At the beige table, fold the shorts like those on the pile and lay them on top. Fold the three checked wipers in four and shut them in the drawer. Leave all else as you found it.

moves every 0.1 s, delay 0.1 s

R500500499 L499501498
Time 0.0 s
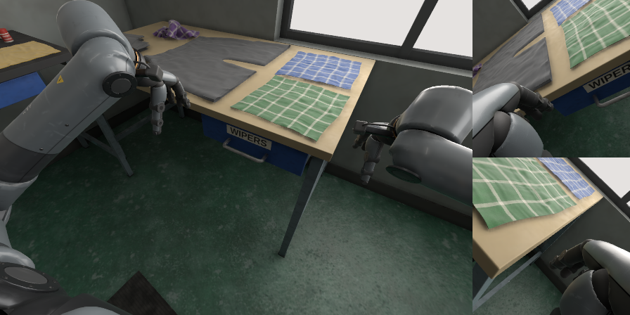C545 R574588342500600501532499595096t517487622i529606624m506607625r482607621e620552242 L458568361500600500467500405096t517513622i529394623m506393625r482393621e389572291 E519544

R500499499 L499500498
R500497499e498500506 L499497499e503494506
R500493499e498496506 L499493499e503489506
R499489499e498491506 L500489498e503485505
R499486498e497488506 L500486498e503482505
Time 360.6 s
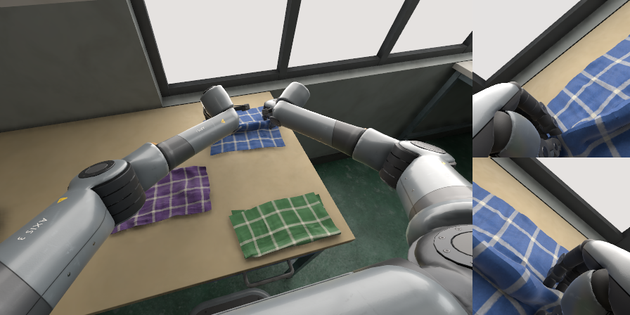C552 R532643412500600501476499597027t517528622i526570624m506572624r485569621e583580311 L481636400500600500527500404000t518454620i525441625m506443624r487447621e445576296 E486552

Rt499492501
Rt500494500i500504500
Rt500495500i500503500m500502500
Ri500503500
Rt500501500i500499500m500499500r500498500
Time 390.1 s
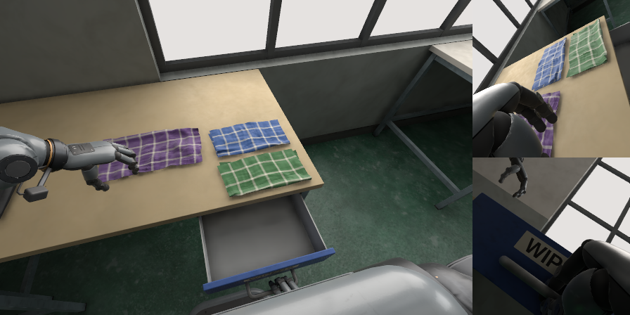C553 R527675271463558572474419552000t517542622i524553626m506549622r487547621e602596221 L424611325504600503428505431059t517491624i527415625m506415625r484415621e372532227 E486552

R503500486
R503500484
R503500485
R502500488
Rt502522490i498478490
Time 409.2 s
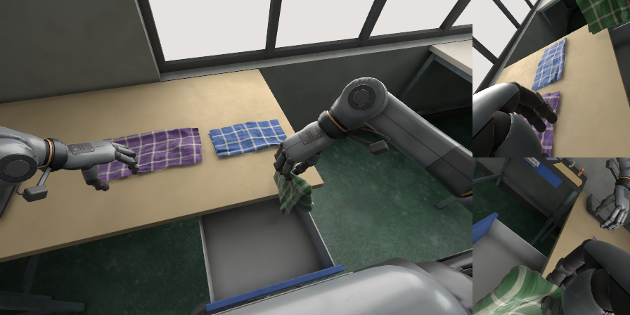C553 R535608323500600501403500477000t518545620i525561624m506560624r487555621e614578268 L424611325504600503428505431059t517491624i527415625m506415625r484415621e372532227 E486552

R514507471
R512511476
R510516479
R509520481
R507524484
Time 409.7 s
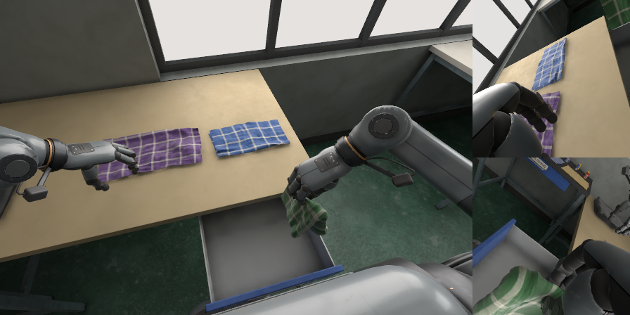C553 R542614310500600500403500477000t518545620i525561624m506560624r487555621e619577251 L424611325504600503428505431059t517491624i527415625m506415625r484415621e372532227 E486552

R506524487
R504516492
hold
hold
hold
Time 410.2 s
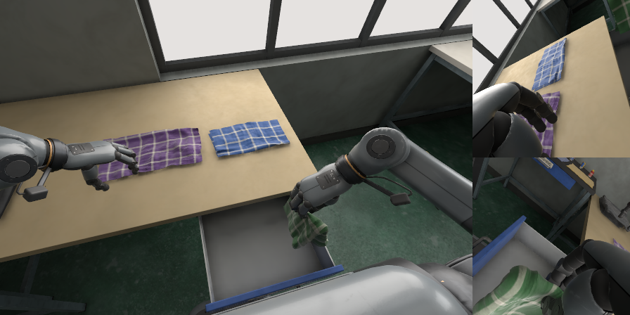C553 R543622306500600500403500477000t518545620i525561624m506560624r487555621e618578243 L424611325504600504428505431059t517491624i527415625m506415625r484415621e372532227 E486552

hold
hold
hold
hold
hold
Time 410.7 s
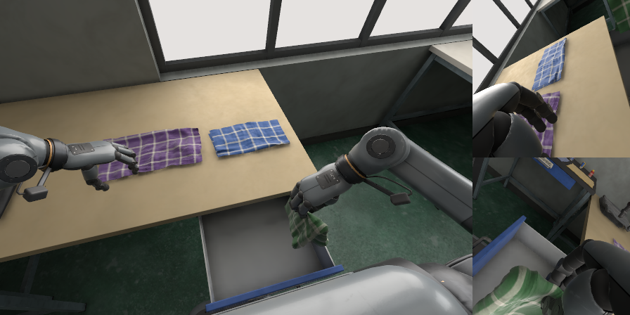C553 R543622307500600500403500477000t518545620i525561624m506560624r487555621e618578243 L424611325504600504428505431059t517491624i527415625m506415625r484415621e372532227 E486552

hold
hold
hold
hold
hold
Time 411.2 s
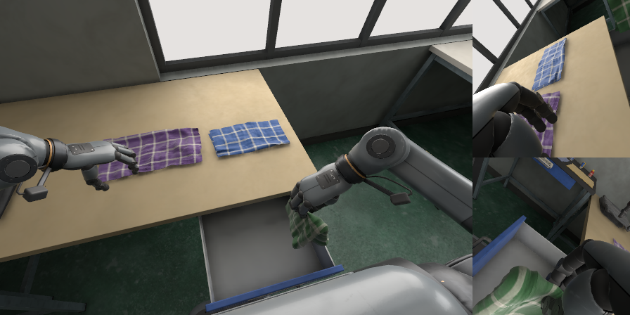C553 R543622307500600500403500477000t518545620i525561624m506560624r487555621e618578243 L424611325504600504428505431059t517491624i527415625m506415625r484415621e372532227 E486552

hold
hold
hold
hold
hold
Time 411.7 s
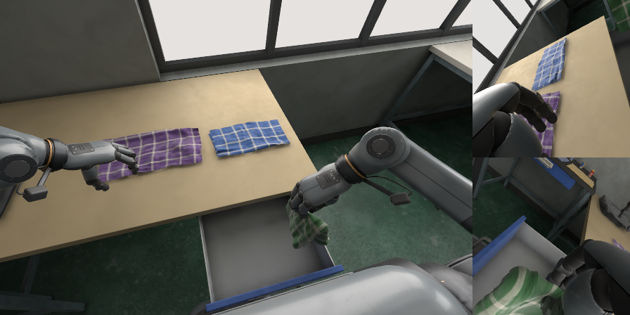C553 R543622307500600500403500477000t518545620i525561624m506560624r487555621e618578243 L424611325504600504428505431059t517491624i527415625m506415625r484415621e372532227 E486552

hold
hold
hold
R515501500
R529502503e499501501
R533503503
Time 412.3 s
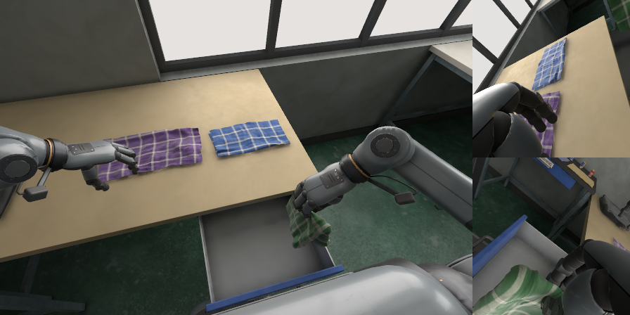C553 R550622307500600500403500477000t518545620i525561624m506560624r487555621e619577240 L424611325504600504428505431059t517491624i527415625m506415625r484415621e372532227 E486552

R532504503
R530505503
R528506503
R528509503
R529512502
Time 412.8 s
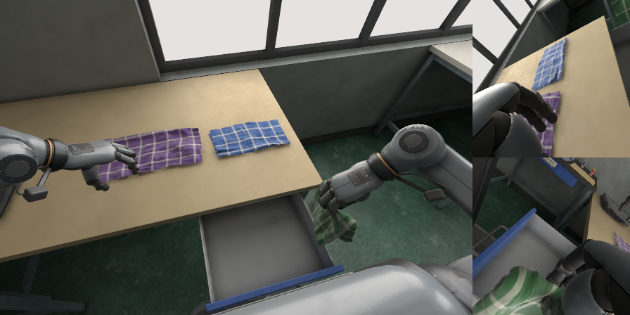C553 R564624310500600500403500477000t518545620i525561624m506560624r487555621e619576236 L424611325504600504428505431059t517491624i527415625m506415625r484415621e372532227 E486552

R525516501
R518518500500500499500
R508519498500500497500
R499519496501500496500
R493518495502500496500
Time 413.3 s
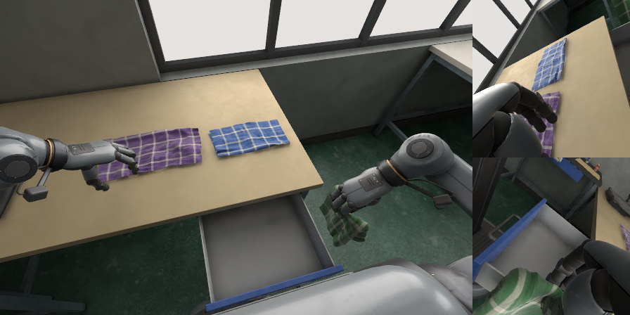C553 R573633310502600500403502477000t518545620i525561624m506560624r487555621e618576234 L424611325504600504428505431059t517491624i527415625m506415625r484415621e372532227 E486552

R490516493502500496500
R488514493501500495500
R485512493501500495500e498508514
R480510493501500496500
R476509493502500496500
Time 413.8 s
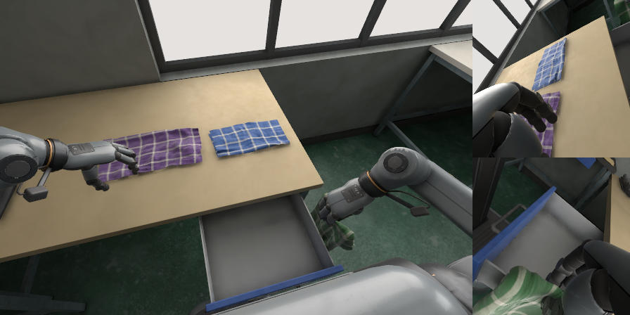C553 R567641308511599502403511477000t518545620i525560624m506560624r487555621e618577234 L424611325504600504428505431059t517491624i527415625m506415625r484415621e372532227 E486552

R475509493502500496500
R475510493501500496500
R476511492501500497500
R477512493501500497500
R477514492501500497500
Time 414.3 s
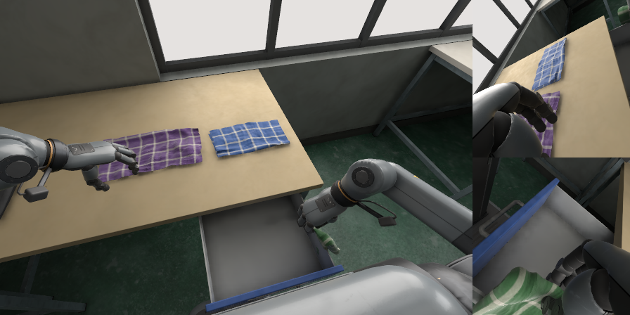C553 R554646305518598504405519477000t518545620i525560624m506560624r487555621e617580239 L424611325504600503428505431059t517491624i527415625m506415625r484415621e372532227 E486552

R478515493501500497500
R478516493501500498500
R479515493501500498500
R487509495
R496503498
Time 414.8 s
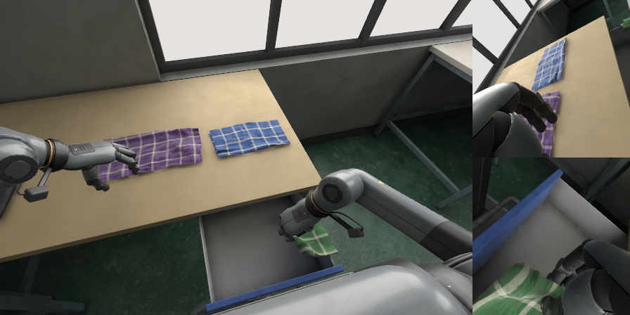C553 R542654302524597506406524477000t518545620i525560624m506560624r487555621e614586245 L424611325504600504428505431059t517491624i527415625m506415625r484415621e372532227 E486552

hold
hold
hold
hold
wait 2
R490505496
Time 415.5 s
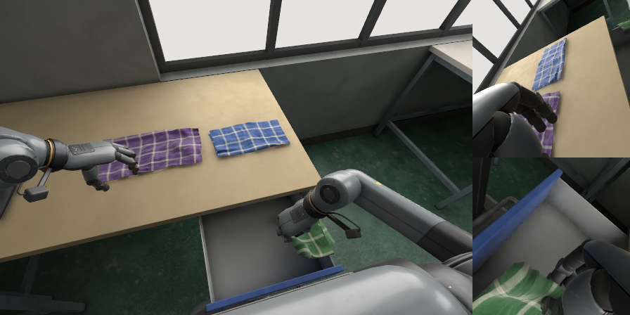C553 R542654302524597506406524477000t518545620i525560624m506560624r487555621e614587245 L424611325504600504428505431059t517491624i527415625m506415625r484415621e372532227 E486552

R480510493500500499500
R477512493
R479512494501500499500
R482512494
R485513495500500500500
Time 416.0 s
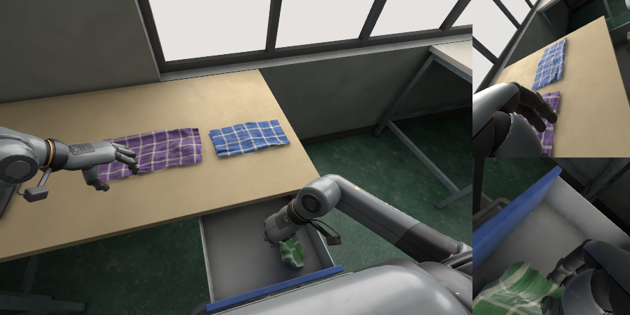C553 R532659300525597506406526478000t518545620i525560624m506560624r487555621e610593248 L424611325504600503428505431059t517491624i527415625m506415625r484415621e372532227 E486552

R487514496
R488514496
R490514496
R493515497
R494515497
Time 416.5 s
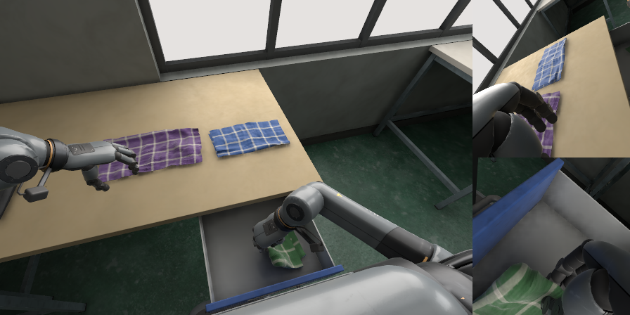C553 R525666298525597506406526477000t518545620i525560624m506560624r487555621e605598250 L424611325504600504428505431059t517491624i527415625m506415625r484415621e372532227 E486552

R494515497
R495514498
R496512498
R498507498
hold
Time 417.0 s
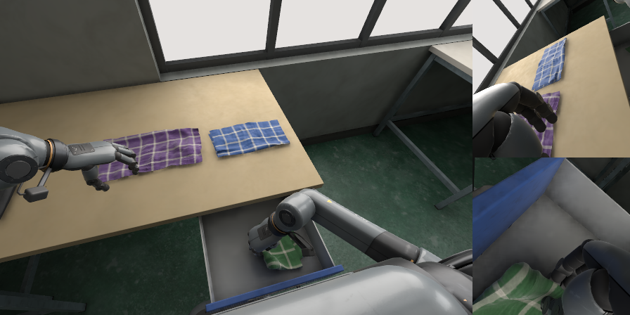C553 R522673297525597506406526477000t518545620i525560624m506560624r487555621e601602250 L424611325504600504428505431059t517491624i527415625m506415625r484415621e372532227 E486552

hold
R501502499t501514494i499486495m500494498
R501503499t501511496i499488496m500495498
R501503499t500505498i499492497m500497499r500502500
R500503499t499495502i500498499m500501500r500505500
Rt499483503i501507500m500507500r499508499
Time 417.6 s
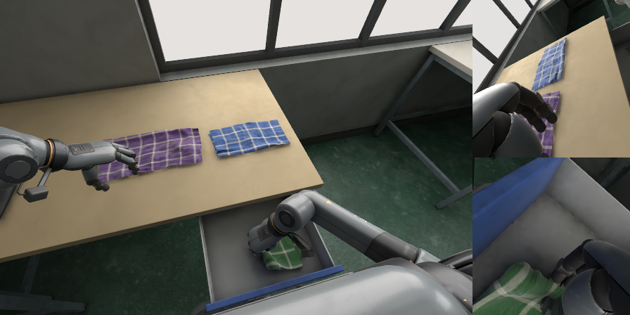C553 R522674297525597506406526477000t518544620i525560624m506560624r487556621e601602250 L424611325504600504428505431059t517491624i527415625m506415625r484415621e372532227 E486552

Rt499481503i501508500m500508500r499508500
R501501499i501508501m500506501r499508500
Rt499495501i500503501
hold
Rt500499500i500501500m500502500r500503500
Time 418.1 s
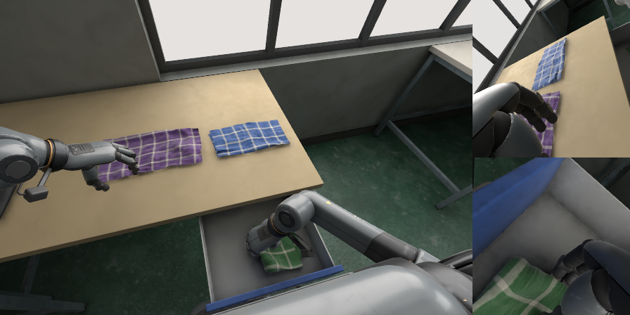C553 R522674297525597506406526477026t517525624i525568625m506568625r486568621e601602250 L424611325504600504428505431059t517491624i527415625m506415625r484415621e372532227 E486552

Rt500496500i500504500m500504500r500505500
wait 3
Ri500502500
R500502499t500499500i500503500m500501500
R497501498500500501500i500503500
R494501497500500502500t500499500i500504500m500501500r500501500
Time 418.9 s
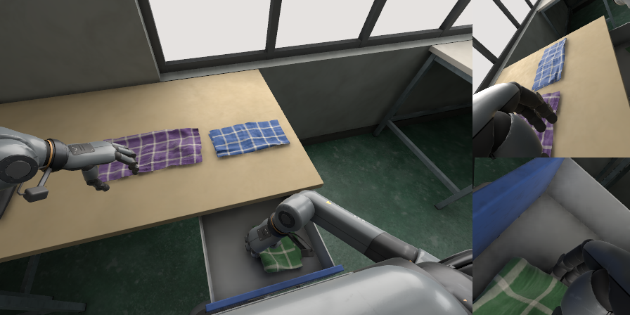C553 R522674297525597506406526477034t516521624i526571625m506572625r485573621e601602250 L424611325504600504428505431059t517491624i527415625m506415625r484415621e372532227 E486552

R489500496500500502500i500504500
R486500495500500502500t500499500i500504500m500501500r500501500
R485499495499500502500i500502500r500501500
R486497496499500503500t500497500m500503500r500502500
R488494497499500504500r500503500
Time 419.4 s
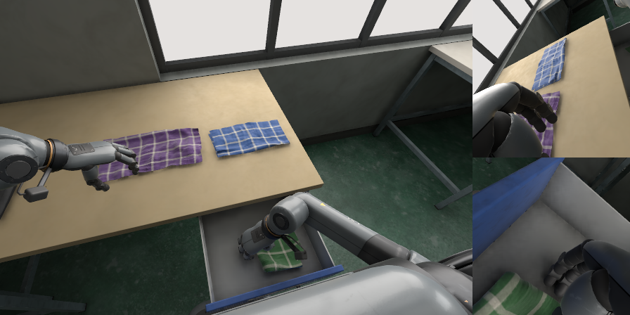C553 R516674296521598505405522477038t516520624i526576625m506573625r485574621e598605250 L424611325504600504428505431059t517491624i527415625m506415625r484415621e372532227 E486552

R489490497499500506500
R492485497499500507500t500497500i500502500m500503500r500503500
R496481497499500507500m500502500
R500476499499500506500t501496500i500503500m500503500r500503500
R503471501498500505500t501498500
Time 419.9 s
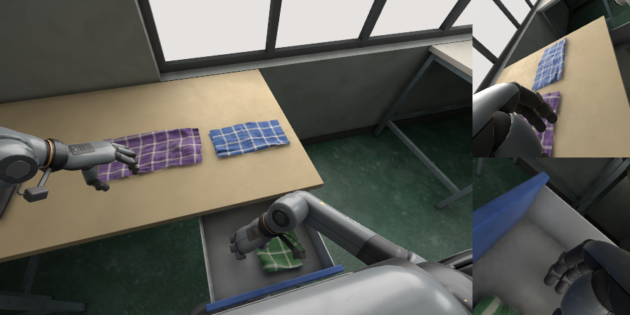C553 R511667295511599503403511477045t516516624i526577625m506578625r485578621e598605249 L424611325504600504428505431059t517491624i527415625m506415625r484415621e372532227 E486552

R507465502499500504500t500497500i500503500m500503500r500503500
R509461503499500504500
R510460503499500504500t500496500i500503500m500503500r500503500e505496507
R510462505499500504500t500498500
R511466507t500498500i500502500m500502500r500502500
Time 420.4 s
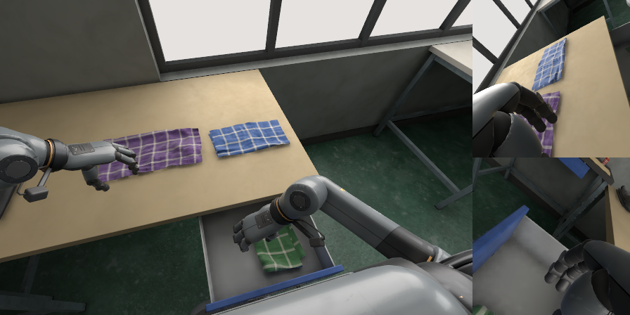C553 R513647296502600501403502476052t517512624i527581625m506581625r484581621e604599248 L424611325504600503428505431059t517491624i527415625m506415625r484415621e372532227 E486552

R511470510499500501500t500498500i500502500
R510473515r500501500
R509474520m500501500r500501500
R509475523
R509478523
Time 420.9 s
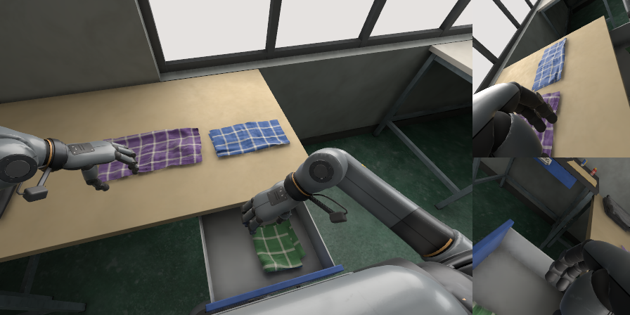C553 R518630303500600500403500476057t517510624i527584625m506583625r484583621e606596253 L424611325504600504428505431059t517491624i527415625m506415625r484415621e372532227 E486552

R506487515
hold
R501501499
hold
hold
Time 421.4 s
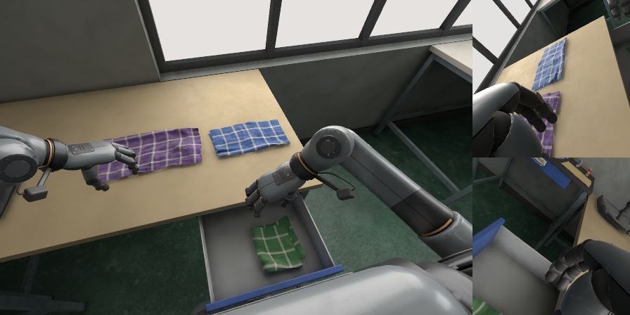C553 R521624310500600500403500476058t517510624i527584625m506584625r484584621e606595259 L424611325504600504428505431059t517491624i527415625m506415625r484415621e372532227 E486552

hold
R501502499
hold
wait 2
R508509491500501500500t500497500i500503500m500503500r500503500
R515517484500502500500
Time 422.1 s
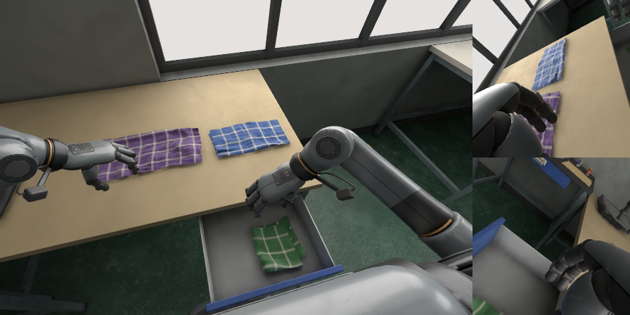C553 R521624310500600500403500476058t517510624i527584625m506584625r484584621e606595259 L424611325504600504428505431059t517491624i527415625m506415625r484415621e372532227 E486552

R518520481500503501500t500494500i501505500m500506500r500506500
R517521482500503501500t500497500i500502500m500503500r500503500
R515521484t500494500i501506500m500506500r499506500e500501480
R514521486500502500500t500497500i500503500m500503500r500503500
R512522489500503500500t500494500i501506500m500506500r499506500
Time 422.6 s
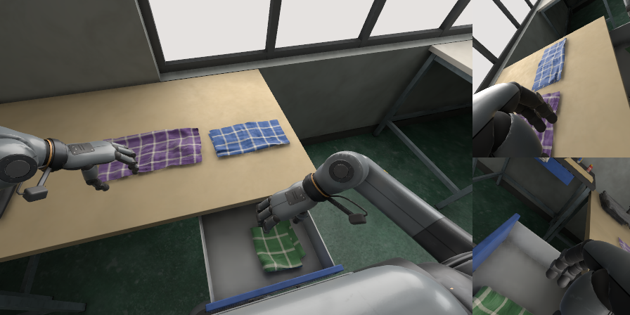C553 R529634302499600499402499480069t517504624i527589625m506590625r484590621e610592243 L424611325504600504428505431059t517491624i527415625m506415625r484415621e372532228 E486552

R510522491t500497500i500503500m500503500r500503500
R508522493500502501500t500494500i501506500m500505500r500505500
R507523495t500497500i500504500
R506523496t500495500i500505500m500505500r500505500
R506524496500501500500
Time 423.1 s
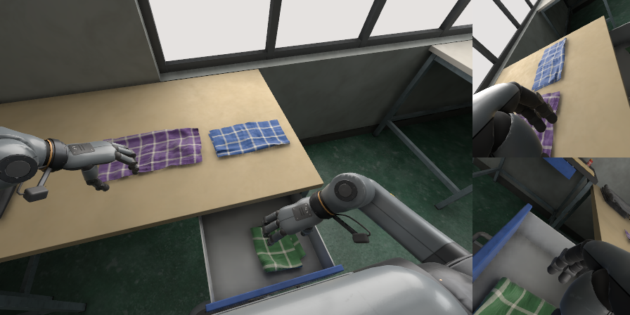C553 R534646298498600499401498484085t516496624i528598625m506597625r483597621e609591233 L424611325504600504428505431059t517491624i527415625m506415625r484415621e372532227 E486552

R505524496500502501500t501496499m500505499r500504500
R505524497i500503500r500503500
R504524498t500496499i500504500m500504500r500504500
R503523498500501500500t500497499
R502515499
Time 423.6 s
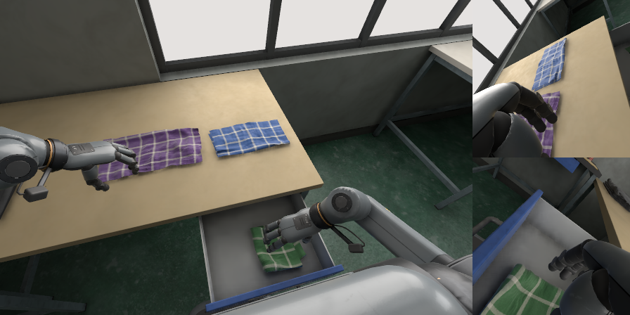C553 R536659297497600499401497486096t517491623i529604624m506603624r482603621e607593231 L424611325504600504428505431059t517491624i527415625m506415625r484415621e372532228 E486552

hold
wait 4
R500500499
hold
R500500499
hold
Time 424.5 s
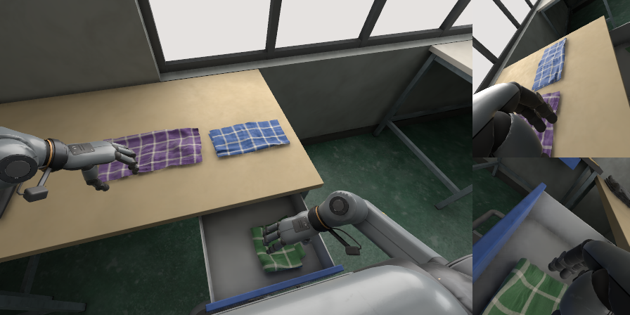C553 R536662297497600499401497487096t517489622i529603625m506605625r482605621e606594230 L424611325504600504428505431059t517491624i527415625m506415625r484415621e372532227 E486552

hold
R501512499501500501500t500501501
R501524499i500501500m500499500r500499500
R501525499e488515509
R501521499
R500516498
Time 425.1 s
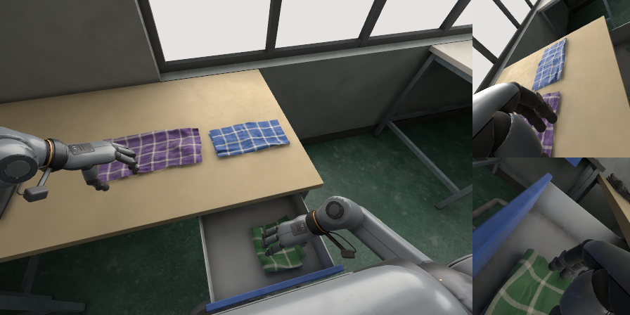C553 R536670297496600499401496487096t517490623i529603624m506604625r482604621e604597230 L424611325504600504428505431059t517491624i527415625m506415625r484415621e372532227 E486552

R500511498
R500508499
R501506499
hold
hold
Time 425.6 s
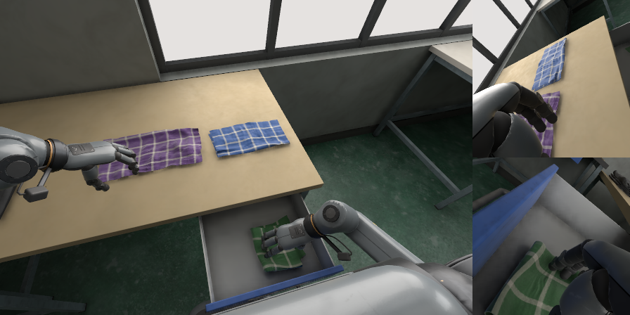C553 R536675297496600500401496487096t517490623i529603624m506604625r482604621e602599230 L424611325504600504428505431059t517491624i527415625m506415625r484415621e372532227 E486552

hold
R500502499
R500504499
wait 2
R501503499
R501504499t500501500
R501504499
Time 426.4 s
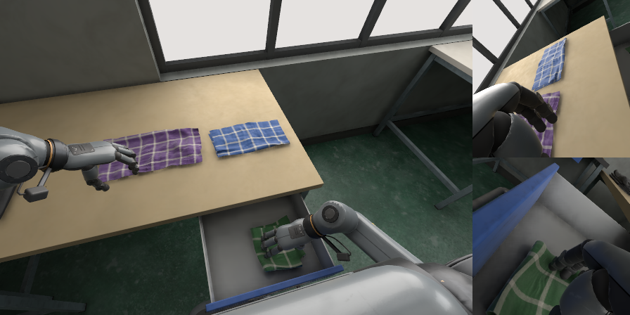C553 R536676297496600500401496487096t517489623i529603624m506604625r482604621e602599231 L424611325504600504428505431059t517491624i527415625m506415625r484415621e372532228 E486552

Rt500502501
hold
hold
R502504499499500502500t500503501m500499500
R502505499499501502500
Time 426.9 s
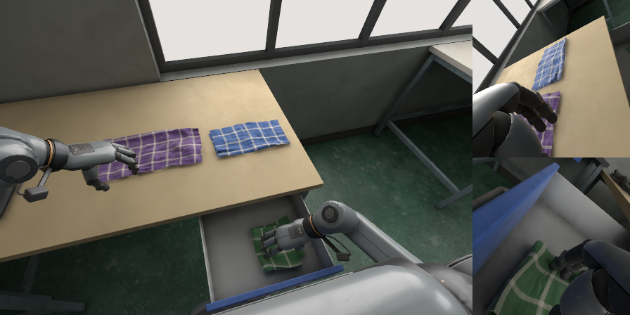C553 R536676297497600500401497487096t517489622i529603624m506604625r482604621e602599231 L424611325504600504428505431059t517491624i527415625m506415625r484415621e372532228 E486552

R501505498500503501500
R501505496500505501500t500504501
R502504495500506502500
R502504494499506502500t502503501i500497501m500499500r500495500
R501504494499507501500t503509503i499492501m500495500r501491500
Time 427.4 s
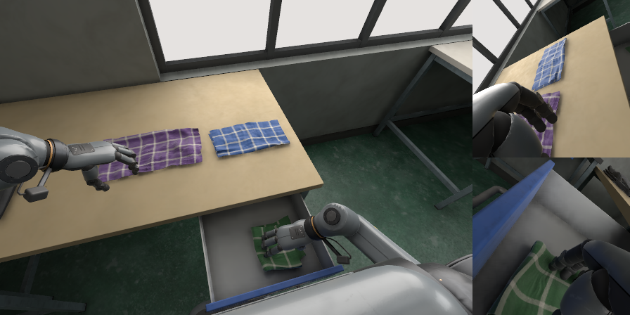C553 R537676297495600500400495493096t514489622i529603624m506603625r482604621e602599228 L424611325504600504428505431059t517491624i527415625m506415625r484415621e372532228 E486552

R501504494500507501500t503507502r501492500
R501504494500507501500t503506502i500497500
R501505494499507501500r500497500
R501505494499507501500t503503501m500499500
R501505494500506501500r500498500
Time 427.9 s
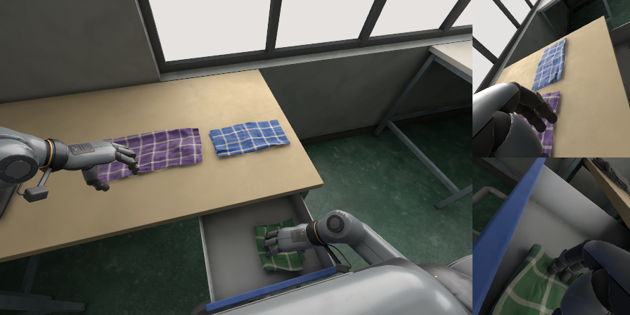C553 R537676295496600500400496504089t513492623i528597625m506599625r483594621e601598223 L424611325504600504428505431059t517491624i527415625m506415625r484415621e372532228 E486552

R501505495500504502500t504502501
hold
Rt504502501
hold
hold
Rt504502501
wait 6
